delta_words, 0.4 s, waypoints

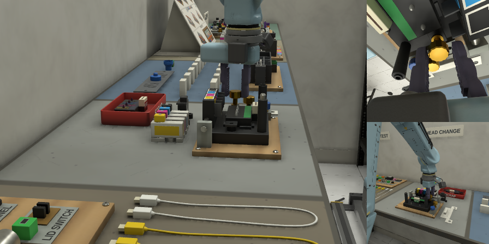R 109 216 986, 0 100 0, -93 0 38, 27. Base. Camera 1141, 0 27 96, 100 1 0

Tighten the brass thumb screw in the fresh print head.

R left 3 away 2 ccw 3 close 14 B500500500
